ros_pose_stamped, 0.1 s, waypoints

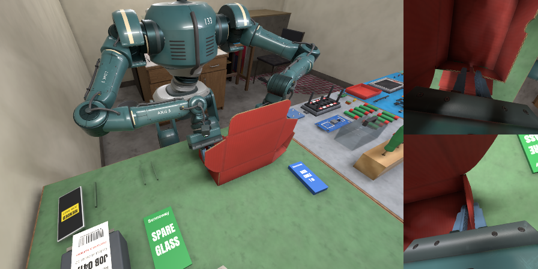R 432 -78 844, 56 1 -83, 1 -100 0, 15. L 420 143 875, 1 -9 -100, -100 -1 -1, 20. Base. Camera 797 -278 1330, -70 32 -64, 42 91 -1
right_pose: {position: {x: 0.4322, y: -0.0776, z: 0.8443}, orientation: {x: -0.956, y: -0.005, z: -0.293, w: 0.003}}
right_gripper: {position: 0.0148}
left_pose: {position: {x: 0.4204, y: 0.1430, z: 0.8749}, orientation: {x: 0.709, y: -0.704, z: 0.033, w: 0.028}}
left_gripper: {position: 0.0202}
base: {forward: 0.0000, left: 0.0000, turn_left: 0.000}

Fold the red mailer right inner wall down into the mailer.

right_pose: {position: {x: 0.4349, y: -0.0798, z: 0.8501}, orientation: {x: -0.957, y: -0.006, z: -0.290, w: 0.003}}
right_gripper: {position: 0.0062}
left_pose: {position: {x: 0.4209, y: 0.1441, z: 0.8670}, orientation: {x: 0.709, y: -0.704, z: 0.031, w: 0.032}}
left_gripper: {position: 0.0220}
base: {forward: 0.0006, left: 0.0008, turn_left: 0.000}
